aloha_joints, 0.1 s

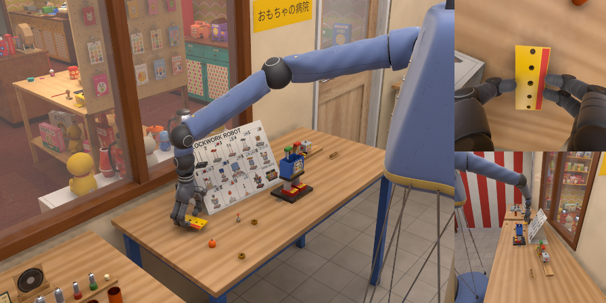R joints 79 -5 -112 53 -66 4 64, 860 158 29, 0 0 -100, 6 100 0, 47, tips 0 -35 159, 15 34 160, -15 34 161. Torso joints 889. Base. Camera 20 1373 1000, 43 -80 -42, -89 -46 -5
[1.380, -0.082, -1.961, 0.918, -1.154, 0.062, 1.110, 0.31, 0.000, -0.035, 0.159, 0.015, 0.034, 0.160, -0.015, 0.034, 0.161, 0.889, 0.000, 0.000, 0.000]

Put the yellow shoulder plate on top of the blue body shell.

[1.445, -0.031, -1.933, 1.037, -1.194, 0.065, 1.075, 0.21, 0.000, -0.031, 0.158, 0.015, 0.031, 0.159, -0.015, 0.031, 0.160, 0.889, 0.000, 0.000, 0.000]
